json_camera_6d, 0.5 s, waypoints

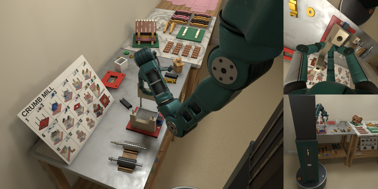R 34 -12 974, 1 72 69, -33 66 -68, 9, tips 0 -26 152, 6 3 152, -5 3 152. Base. Camera 1700, 0 -72 -69
{"arm": {"position": [0.034, -0.012, 0.974], "rotation": [0.944, 0.224, -0.243, -0.330, 0.655, -0.679], "gripper": 0.009, "thumb": [0.000, -0.026, 0.152], "index": [0.006, 0.003, 0.152], "middle": [-0.005, 0.003, 0.152]}, "base": [0.000, 0.000, 0.000]}

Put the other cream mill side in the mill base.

{"arm": {"position": [0.034, 0.020, 1.006], "rotation": [0.944, 0.225, -0.242, -0.330, 0.657, -0.678], "gripper": 0.013, "thumb": [0.000, -0.011, 0.146], "index": [-0.013, -0.007, 0.137], "middle": [0.015, -0.009, 0.137]}, "base": [0.000, 0.000, 0.000]}
